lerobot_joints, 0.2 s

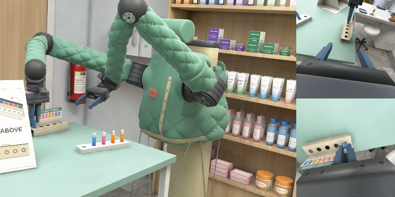R joints 110 37 -109 104 -76 80 -35, 767 -122 66, 0 1 -100, 99 14 0, 14. L joints 130 -8 -113 133 67 -96 -31, 500 -156 100, 88 12 -46, 14 -99 -1, 80. Torso joints 464. Camera 1449 1197 467, -70 -69 -19, -71 70 8
{"right_j1.pos": 110.4, "right_j2.pos": 37.2, "right_j3.pos": -109.4, "right_j4.pos": 103.9, "right_j5.pos": -76.2, "right_j6.pos": 79.5, "right_j7.pos": -35.0, "right_grip.pos": 12, "left_j1.pos": 130.4, "left_j2.pos": -7.9, "left_j3.pos": -112.8, "left_j4.pos": 133.0, "left_j5.pos": 66.5, "left_j6.pos": -96.0, "left_j7.pos": -31.2, "left_grip.pos": 73, "t1.pos": 463.6}

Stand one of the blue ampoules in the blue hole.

{"right_j1.pos": 110.0, "right_j2.pos": 37.2, "right_j3.pos": -109.5, "right_j4.pos": 103.9, "right_j5.pos": -76.6, "right_j6.pos": 79.2, "right_j7.pos": -34.9, "right_grip.pos": 9, "left_j1.pos": 130.4, "left_j2.pos": -7.9, "left_j3.pos": -112.8, "left_j4.pos": 133.0, "left_j5.pos": 66.5, "left_j6.pos": -96.0, "left_j7.pos": -31.2, "left_grip.pos": 73, "t1.pos": 463.6}
